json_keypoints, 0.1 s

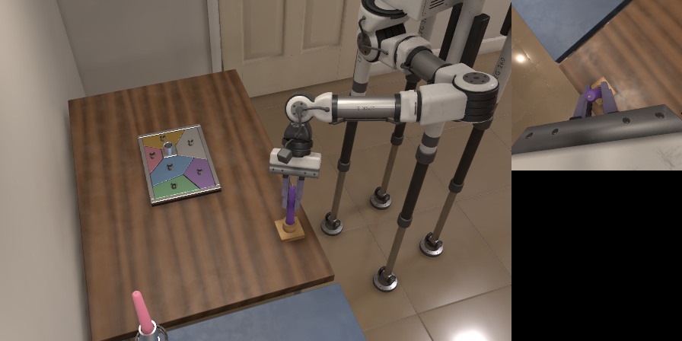R 688 217 111, 34 37 -86, 72 -69 -1, 16. Base. Camera 1179 808 1030, -38 -57 -73, -83 56 0
{"arm": {"points": [646.5, 172.5, 214.7, 674.8, 229.2, 111.2, 700.9, 204.1, 110.9]}, "base": [0.0, 0.0, 0.000]}

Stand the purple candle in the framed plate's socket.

{"arm": {"points": [646.5, 172.5, 218.6, 680.5, 223.7, 115.1, 695.2, 209.6, 114.9]}, "base": [-0.1, 0.2, 0.000]}
